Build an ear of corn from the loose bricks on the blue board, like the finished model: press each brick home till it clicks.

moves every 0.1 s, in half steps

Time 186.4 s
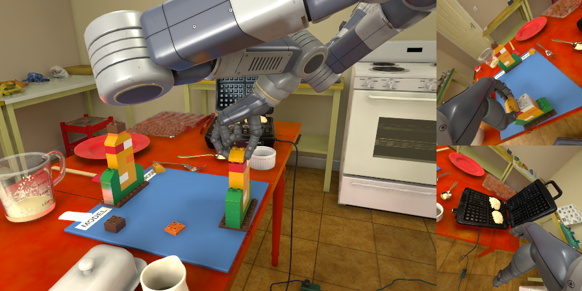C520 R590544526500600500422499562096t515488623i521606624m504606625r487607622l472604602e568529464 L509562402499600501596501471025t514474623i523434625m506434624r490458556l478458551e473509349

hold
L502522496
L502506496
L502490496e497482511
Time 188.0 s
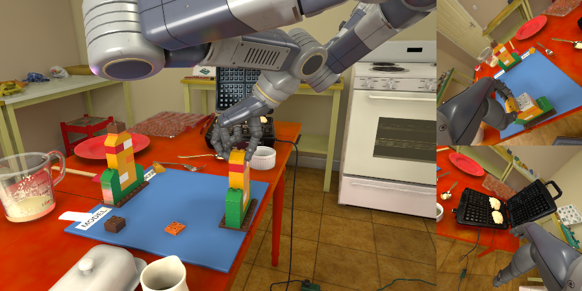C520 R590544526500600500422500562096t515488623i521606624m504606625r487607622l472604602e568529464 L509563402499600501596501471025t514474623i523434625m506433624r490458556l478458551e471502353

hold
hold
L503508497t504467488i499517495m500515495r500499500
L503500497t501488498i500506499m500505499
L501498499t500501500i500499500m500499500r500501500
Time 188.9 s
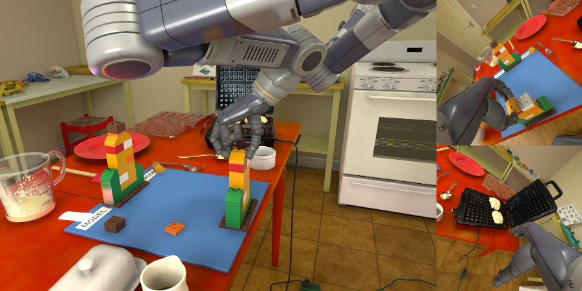C520 R590544526500600500422500562096t515488623i521606624m504606625r487607622l472604602e568529464 L510562402500600500596500471033t514478624i523430625m506430624r490458556l478458551e471501353

L496466504t500506501m500494501r500501504l501502505e492452512
L475466526500504500500t500503500i501496500r500501507l500501504e490450498
L454478551500510500500l500501502e489460483
L438506568500518500500t501499500r500500504l500500502e491476476
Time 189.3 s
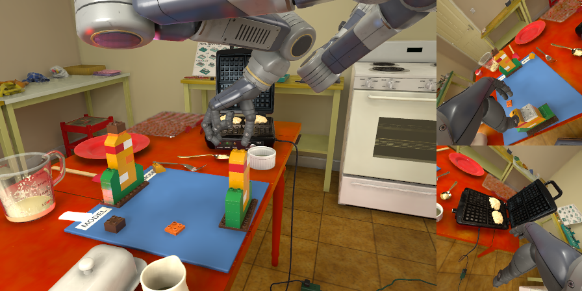C520 R590544526500600500422500562096t515488623i521606624m504606625r487607622l472604602e568529464 L504556408500600500595500467044t514483624i523424625m506424625r490460563l478460555e469492353

L431532575500524500500e494502473
L426544576503528500500r500500502e498510477
L428546578503528500500l500500502e498504489
L428546578501528501500e501506504
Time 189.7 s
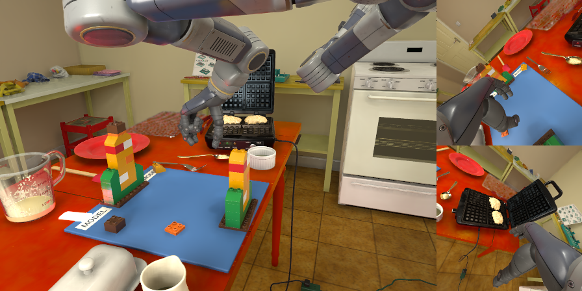C520 R589544526500600500422500562096t515488623i521606624m504606625r487607622l472604602e568529464 L489564425500600500586499450044t515482624i523424625m506424625r490459566l478460557e468492350

L429546577501528501500e504510513
L430546578500528500500l501500501e506512521
L430546578501530499500e510518532
L428548578503530500500l500501501e513520537
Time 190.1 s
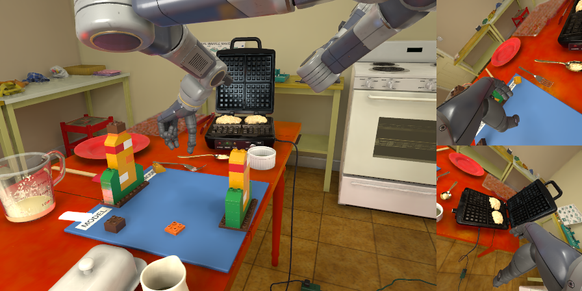C520 R590544526500600500422500562096t515488623i521606624m504606625r487607622l472604602e568529464 L473574443501600499574499433044t515482624i523424625m506424625r490459566l479460559e470494354

L429548577503528500500l500501501e518522549
L434544572501526501500e525524559
L439540567501524501500e530530556
L451538556501522501500e535538552
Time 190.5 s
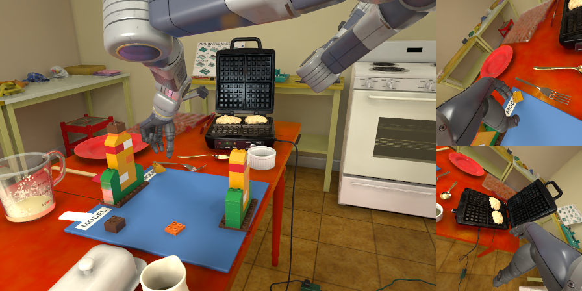C520 R589544526500600500422500562096t515488623i521606624m504606625r487607622l472604602e568529464 L458583459501600499559499419044t515482624i523424625m506424625r490460566l479461560e474498366

L463536542501518501500e536542545
L476532525501512501500e531538534
L488528511503508500500e523532522
L497518503503506500500
